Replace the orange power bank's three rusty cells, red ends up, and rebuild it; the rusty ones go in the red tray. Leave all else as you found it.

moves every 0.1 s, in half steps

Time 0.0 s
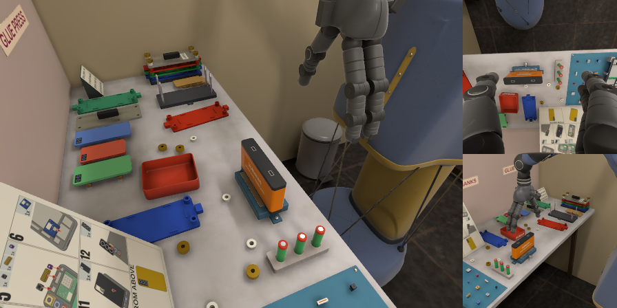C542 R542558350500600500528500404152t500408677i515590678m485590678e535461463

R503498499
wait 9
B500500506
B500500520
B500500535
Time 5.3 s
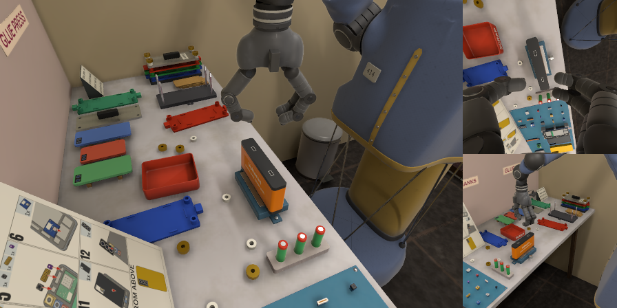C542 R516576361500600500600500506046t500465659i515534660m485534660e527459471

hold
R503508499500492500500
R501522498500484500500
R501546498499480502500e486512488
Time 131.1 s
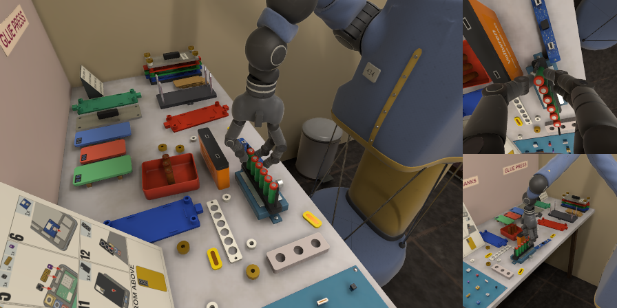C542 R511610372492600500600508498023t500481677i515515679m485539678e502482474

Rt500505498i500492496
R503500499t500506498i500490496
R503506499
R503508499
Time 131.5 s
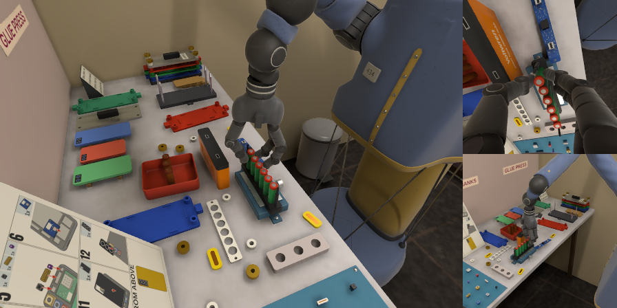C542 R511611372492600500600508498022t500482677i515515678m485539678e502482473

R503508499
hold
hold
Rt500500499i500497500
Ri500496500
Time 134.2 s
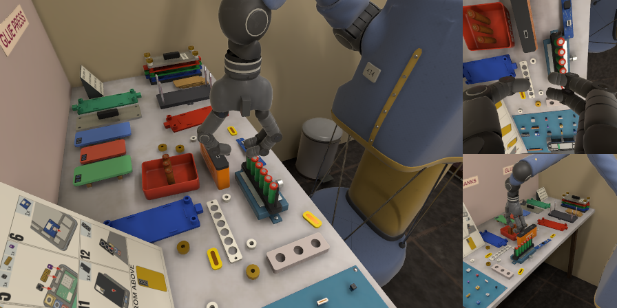C542 R501592352496600500599503517027t500473657i515523659m485522659e511476463

R461520405499476497500t500501501i500503501m500503501
R466546418499476497500
R471570432499478497500i500503501m500503501
R480590458499482497500t500499501
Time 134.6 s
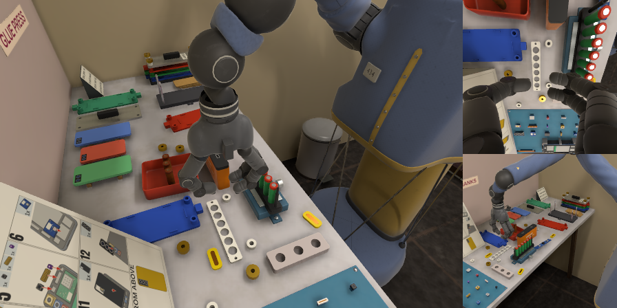C542 R494603336500600501595500532029t500473658i515525660m485525659e512483445

R491600475498486499500e473558461
R497594490499492502500
R503578497
R504556501
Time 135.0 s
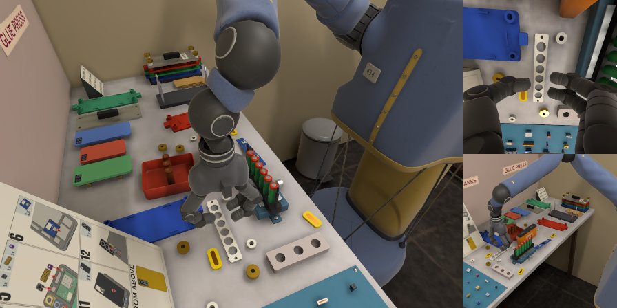C542 R494622334500600501593500537030t500473659i515525660m485525660e507494438

R504536501
R502516501
hold
hold
hold
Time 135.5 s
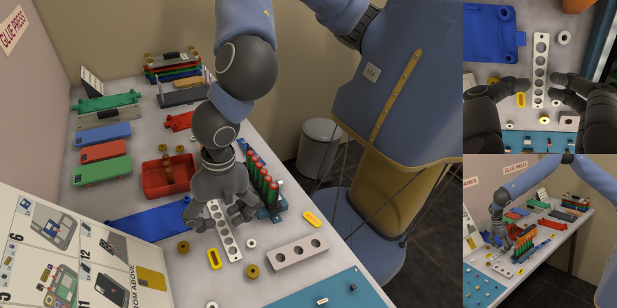C542 R494625334500600500593500537030t500473659i515525660m485525660e505497438

R503508499
R503520499
R503526499
R503524499
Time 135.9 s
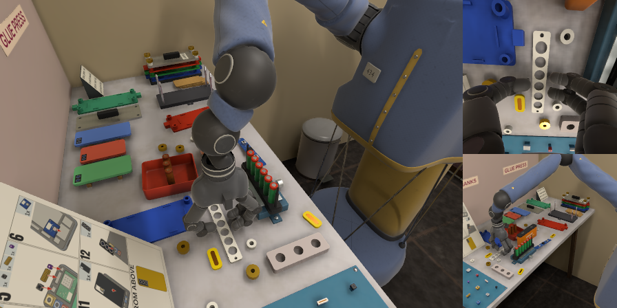C542 R494629334500600500593500537030t500473659i515525660m485525660e504499437

R502514501
hold
hold
hold
Rt500506500i500495501m500496501
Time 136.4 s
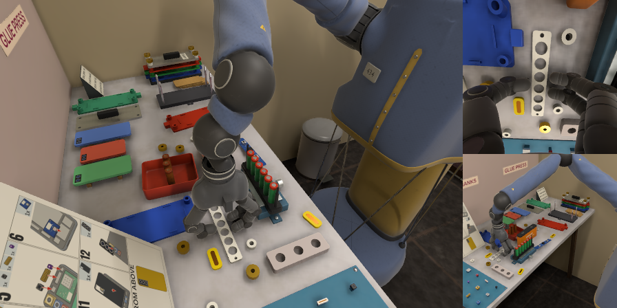C542 R493631334500600500593500537030t500473659i515525660m485525660e503500437

R503498499
Rt500505500i500495500m500495500
Rt500503500i500495500m500495500
Rt500498499i500499499m500499499
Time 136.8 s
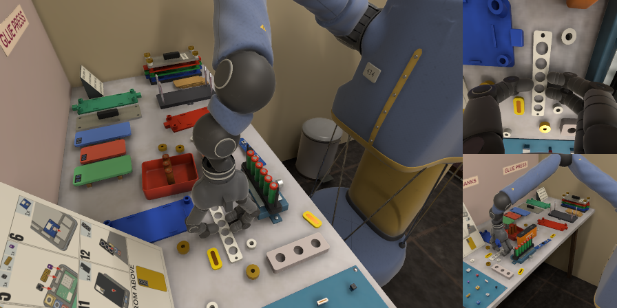C542 R494631334500600500593500537020t500478659i515520661m485520660e503500437

Rt500502497i500496498m500497498
Rt500505496i500495497m500496497
R503498499m500496498
Rt500507497i500494498m500494498
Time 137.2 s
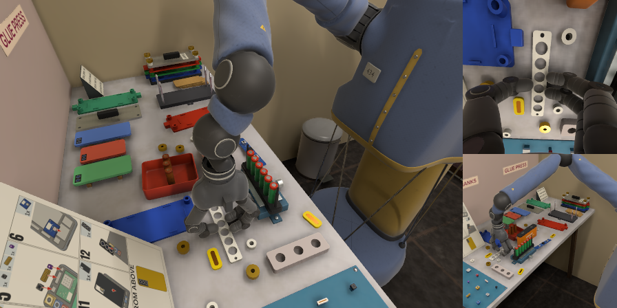C542 R494631334500600500593500537019t500477658i515519660m485520659e503500437

Rt500508497i500493498
Ri500493497
Rt500509496i500492497m500493497
hold
Rt500511495i500491496m500492496
R503496499
R503490499
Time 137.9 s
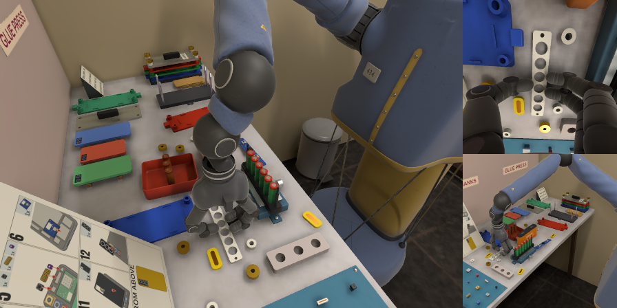C542 R494630334500600500593500537019t500478659i515519660m485519660e503500437

R503480499t500512494i500490496m500490496
R503468499e509484504
R502450501t500513493i500489495e515474506
R502428501e520464510
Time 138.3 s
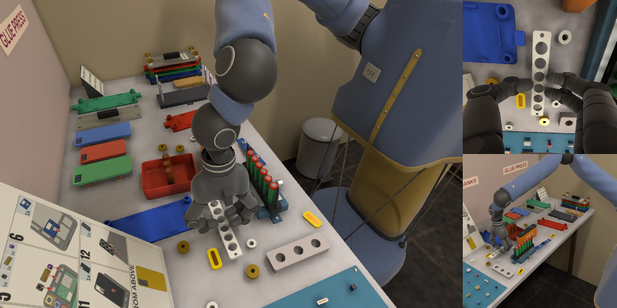C542 R494624334500600500593500537019t500478659i515519660m485519660e505496438

R507410505e523456518
R513398510t500511493i500491495m500491496e529448525
R523400522i500491496e527446535
R536406538501500498500m500492496e523448546
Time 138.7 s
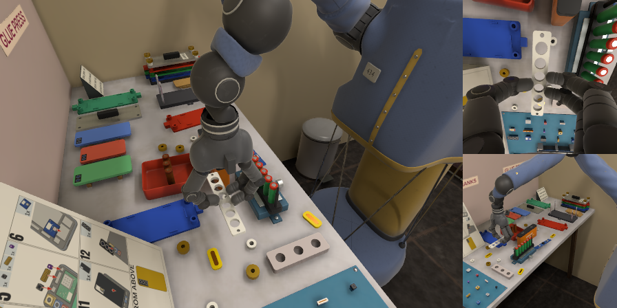C542 R496605336499600500593501537019t500478659i515519660m485519660e511485444

R549428554t500511494e513454559
R560456570e500466569
R568486577e490478567
R568508577e484490562
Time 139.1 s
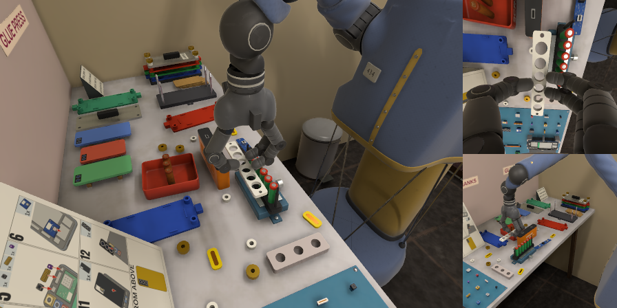C542 R507595350499600499593501537019t500478659i515519660m485519660e512476459

R557524562e481504546
R541534542
R525536523
R513528510
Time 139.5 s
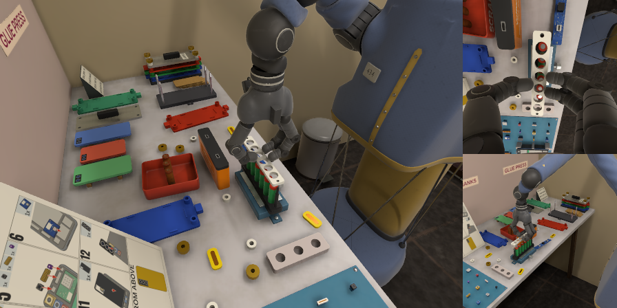C542 R516601360500600500593500537019t500478659i515519660m485519660e508477466

R506516502
hold
R503498499
hold
hold
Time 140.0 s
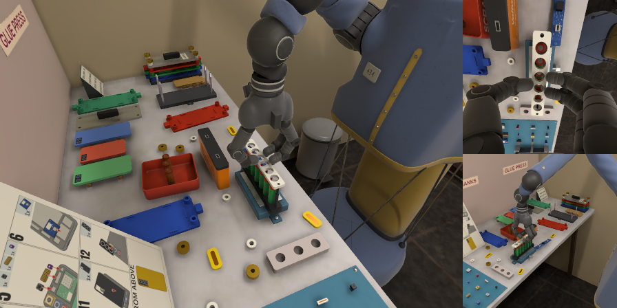C542 R516604361500600500593500537019t500478659i515519660m485519660e507479466

hold
R503502499499500504500
R503506499499500508500
R504508500
R504508500
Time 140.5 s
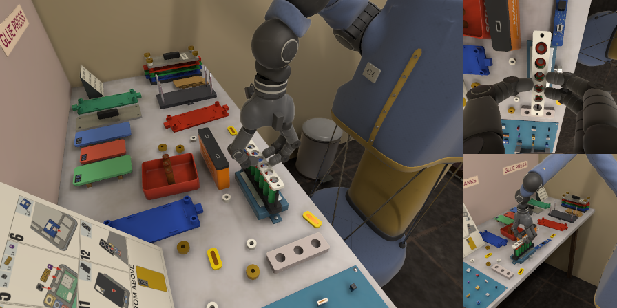C542 R516605360497600499593503537019t500478659i515519660m485519660e508478465

R502506501
hold
R503498499
hold
hold
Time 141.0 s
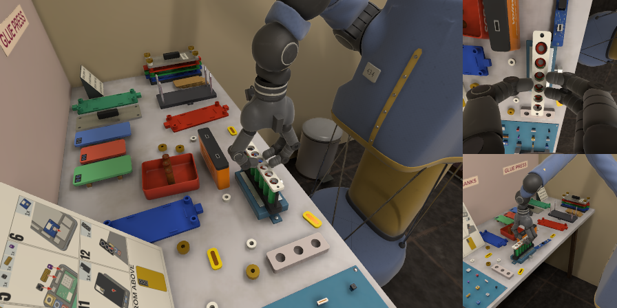C542 R516606361497600499593503537019t500478659i515519660m485519660e507479465

R503504499
R503508499
R503512499
R503510499
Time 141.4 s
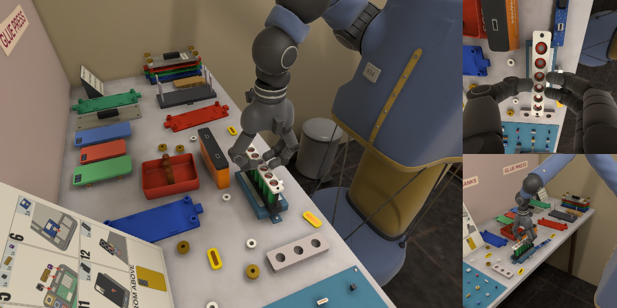C542 R516607361497600499593503537019t500478659i515519660m485519660e507480464

R503506499
hold
hold
hold
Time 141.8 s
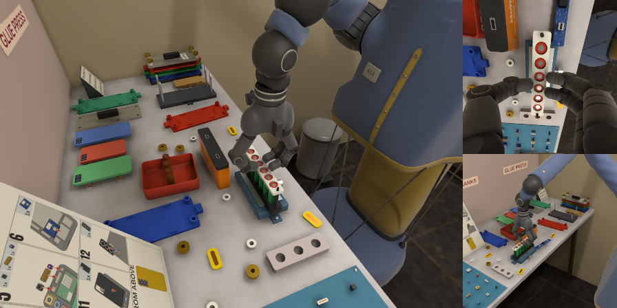C542 R516608361497600499593503537019t500478659i515519661m485519660e506480464

R503504499
R503510499
R503514499
R503512499
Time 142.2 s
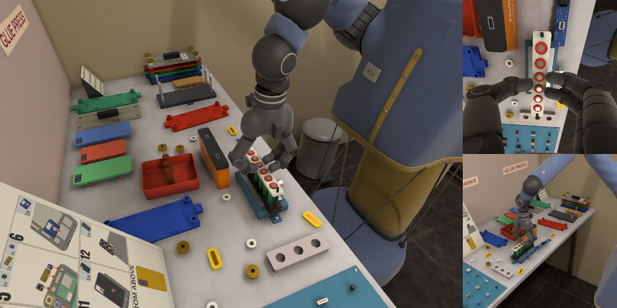C542 R516610361497600499593503537019t500477659i515519660m485519660e506481463

R503510499
Rt500512493
Rt500513492
Ri500490496m500491496
Rt500510494i500492497m500493497
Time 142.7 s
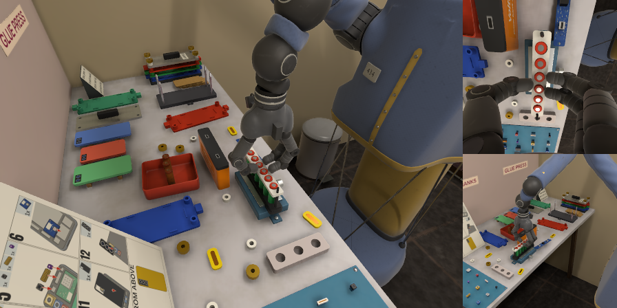C542 R516610361497600499593503537019t500477659i515519660m485519660e505482463

R502504501t500503498i500497499m500497499e501498498
R502500501t500499500i500501500m500501500
R503496499t500498500i500502500m500502500
Rt500496500i500504500m500504500
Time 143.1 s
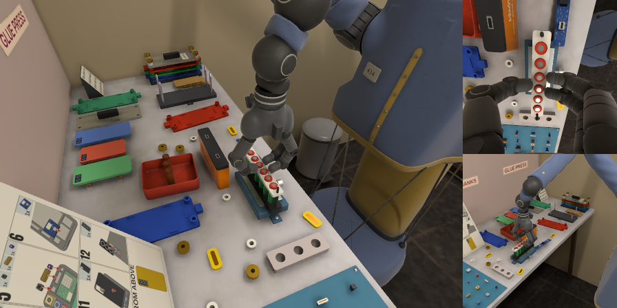C542 R516610361497600500593503537020t500476659i515520660m485520660e506481463

Rt500495500i500506500m500506500
Rt500497500
Rt500499500
hold
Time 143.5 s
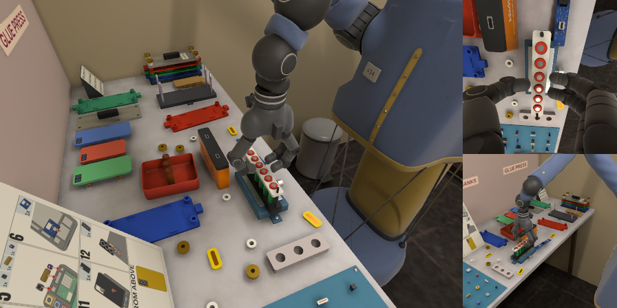C542 R516610361497600499593503537030t500472659i515525660m485526660e506480463

hold
Rt500501500
R503496499t500502500
R503486499t500504499i500498500m500499500
R502472501t500502500m500498500
R500454504t500503498i500498499
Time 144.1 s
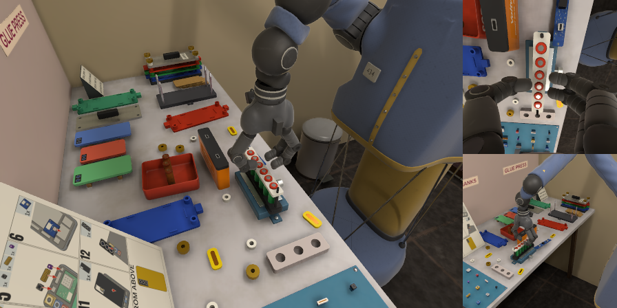C542 R516606361497600499593503537026t500475658i515524660m485524660e507479464

R499444513t500499500i500499500
R493446538t500501499i500498499m500499499
R484456567t500499501i500500501m500500501e504478575
R477470590m500500501e497484594
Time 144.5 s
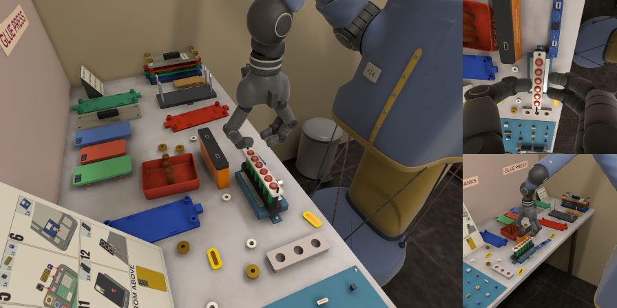C542 R513596371497600499593504537025t500476658i515523660m485524660e509474475

R475482600501500498500e493492598
R474492602e490500600
R474496604e492504600
R476498602503500499500e495506599
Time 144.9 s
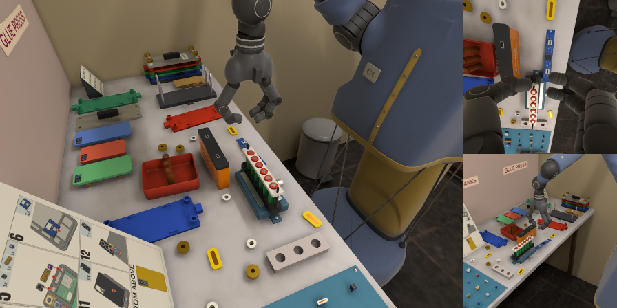C542 R507595392497600499593503537026t500475658i515524660m485524660e508473497

R476500602e498508601
R476506602e497514598
R475516600503500499500e495520593
R475536594e489528582
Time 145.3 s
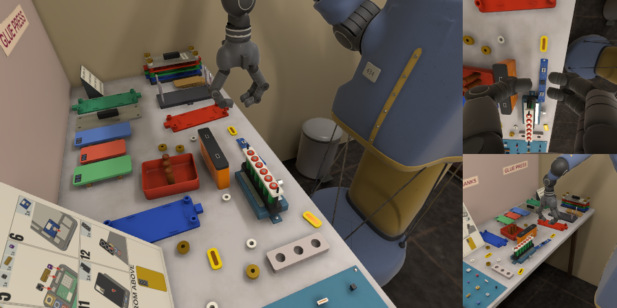C542 R502598414498600499593502537026t500475658i515524660m485524660e507476518

R478560582503500499500e481538568
R486578561e470546542
R492588542503500499500e463550522
R497586525e462548504
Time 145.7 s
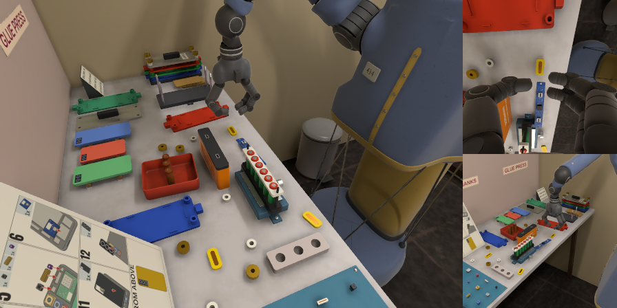C542 R498615426500600500593500537026t500475658i515524660m485524660e502484528

R499576513e467542496
R500554504500500500500e474532494
R502534501
R503514499
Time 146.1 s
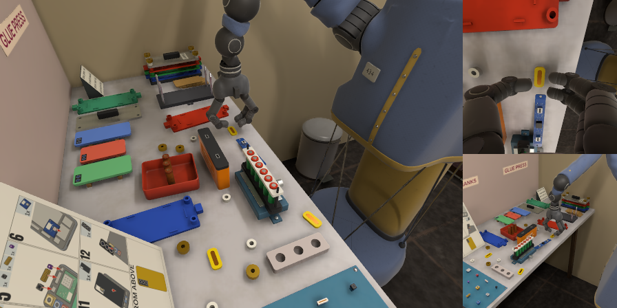C542 R498625427500600500593500537026t500475658i515524660m485524660e497491526

hold
hold
hold
R503508499
R503518499
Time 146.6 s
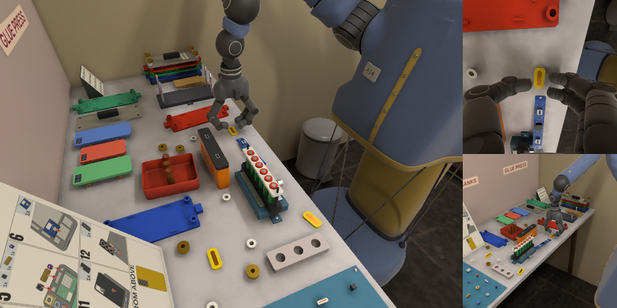C542 R498627427500600500593500537026t500475658i515524660m485524660e496492526

R502524501
R502522501
R503512499
hold
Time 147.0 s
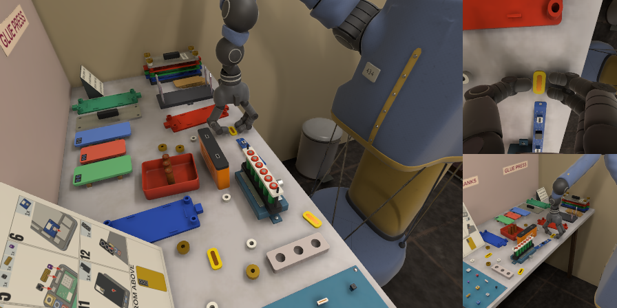C542 R498631427500600500593500537026t500475658i515524660m485524660e494495525

hold
R503498499
Rt500504500i500495500m500495500
Rt500505500
Ri500495500m500495500
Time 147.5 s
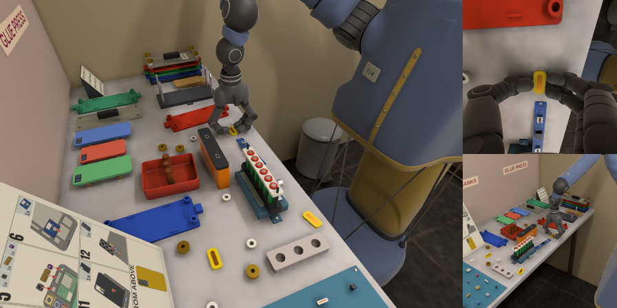C542 R498631427500600500593500537018t500479658i515520660m485520660e494495525

Rt500503500i500496500m500495500
Rt500498500i500499500m500499500
Rt500500499i500498499m500499499
Rt500502498i500498498m500499498
Rt500503499i500497499m500497499
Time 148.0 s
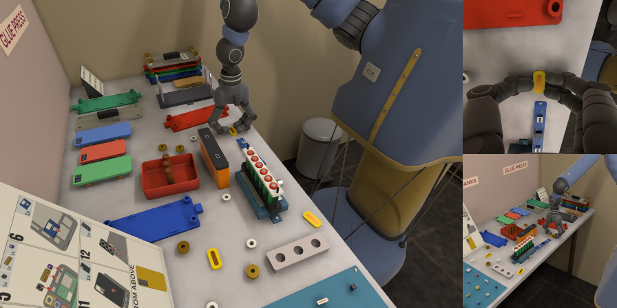C542 R498631427500600500593500537016t500479658i515518660m485518660e494495525

hold
hold
Rt500503499
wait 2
R503496499
R503492499
R503482499
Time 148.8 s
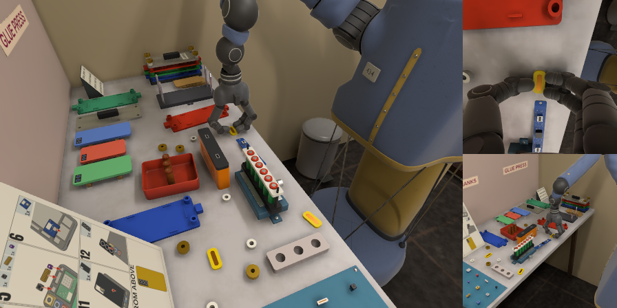C542 R498630427500600500593500537015t500479658i515517660m485517660e494494525

R503468499t500504499i500496499m500497499e513484510
R503444499e524472514
R504422495e531464519
R505404487t500505497i500496498m500496498e537458515
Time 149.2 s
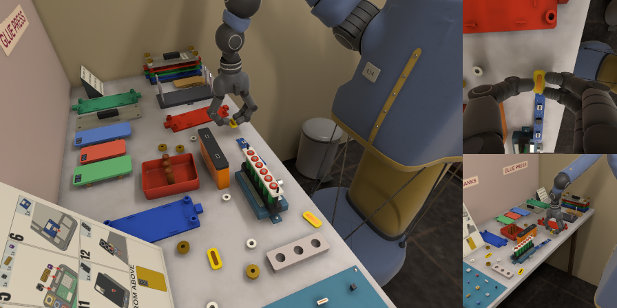C542 R498620427500600500593500537014t500480659i515517661m485517660e499489527

R509394473e538452502
R512400453e535452477
R518414434e525456454
R522436412e515464431
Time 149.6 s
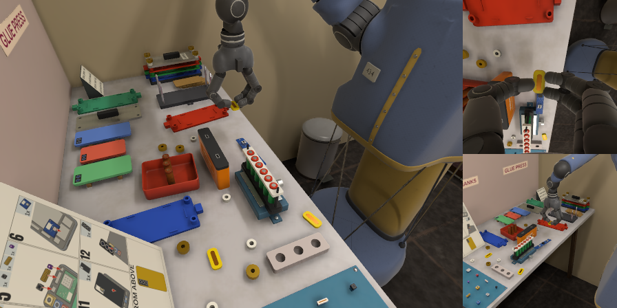C542 R500601419500600500593500537014t500480659i515517661m485517660e507478523

R525456400e505474413
R528478393e496486402
R529492391e493494398
R531500392e493502398
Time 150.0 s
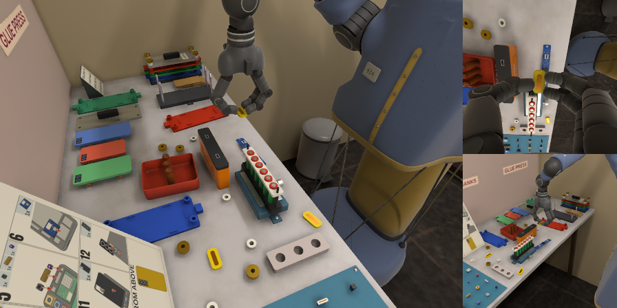C542 R505595397500600501593500537014t500480659i515517661m485517660e507473502

R530506393e495506401
R528514397e494512403
R525524406e492520408
R516538438e485526436
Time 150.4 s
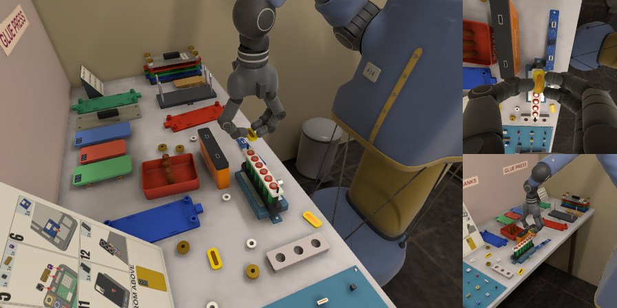C542 R511598376500600501593499537014t500480659i515517661m485517660e507475481

R510544470
R504536491
R503522497
R503508499
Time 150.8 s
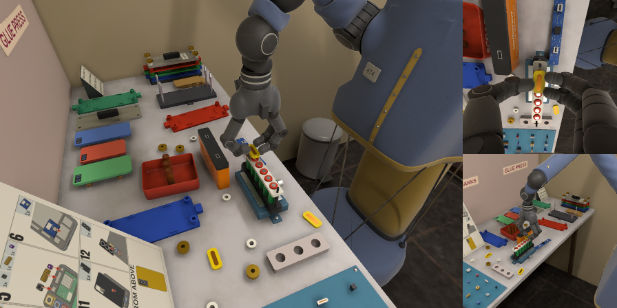C542 R512606372500600500593500537015t500480659i515517661m485517660e504479476

hold
R503498499m500497499
hold
hold
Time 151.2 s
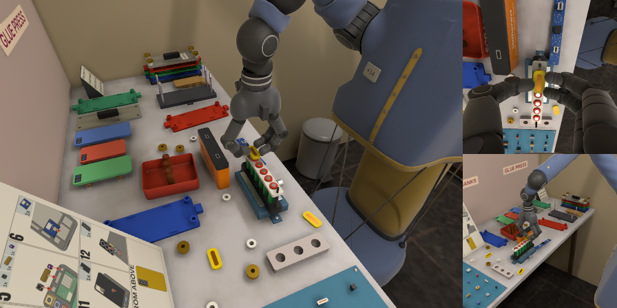C542 R512606372500600500593500537015t500480659i515517661m485517660e504479476

R501504498t500506497m500496499
R501512498498500499500
R503516499i500495498
R502514501t500506496
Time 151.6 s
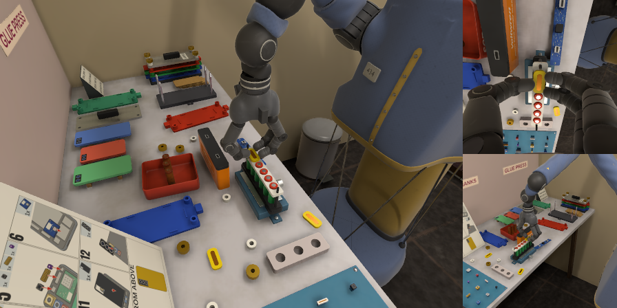C542 R512608372501600499593500537015t500480659i515517660m485517661e502481476

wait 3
R502502501t500503498i500498499m500498499
R502500501t500500501i500499500m500499500
R502498501t500498500i500501500m500502500
Rt500497500i500503500m500503500
